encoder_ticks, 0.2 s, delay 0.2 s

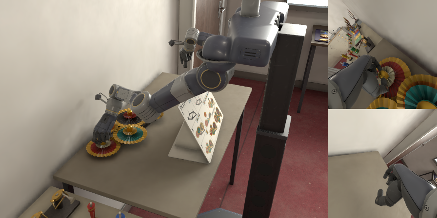R joints 86 59 -85 101 26 -86 67, 438 -480 1001, -1 1 -100, 53 -85 -1, 22, tips 17 21 106, 17 73 107, 7 43 74, -10 40 66, -21 39 60. L joints -1 56 -68 36 20 -92 120, 587 153 848, -1 0 -100, -16 -99 0, 12, tips 18 -28 106, 18 -65 106, 6 -43 72, -10 -40 64, -21 -39 58. Torso joints 683. Base. Camera -148 1166 1735, 34 -79 -50, -92 -40 0
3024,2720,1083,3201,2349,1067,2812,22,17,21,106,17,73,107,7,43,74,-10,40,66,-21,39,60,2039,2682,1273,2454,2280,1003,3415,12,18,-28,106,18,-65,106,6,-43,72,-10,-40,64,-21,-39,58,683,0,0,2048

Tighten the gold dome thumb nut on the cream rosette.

3023,2720,1083,3201,2348,1066,2813,22,17,21,106,17,73,107,7,44,73,-10,40,66,-21,39,60,2233,2631,1126,2705,2220,1132,3187,0,18,-35,104,19,-60,105,7,-43,67,-10,-40,59,-20,-40,55,683,0,0,2048
